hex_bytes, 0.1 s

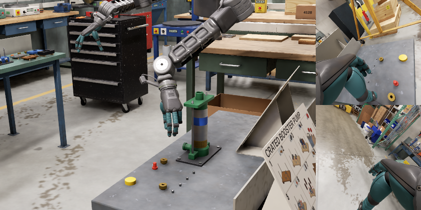R -360 373 2184, 0 100 0, -97 0 -23, 96, tips 15 -12 123, 21 106 124, 4 106 125, -13 107 122. L 27 523 1388, 0 100 1, -25 0 97, 52, tips 15 -13 124, 24 -80 125, 6 -81 126, -10 -40 66. Base. Camera 663, -1 30 95, 100 2 0

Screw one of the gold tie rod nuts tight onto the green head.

80080080080080080000080080080080080080080080080080080080081E84F9147F37FB751746800800800800800800800800800800800800800800800
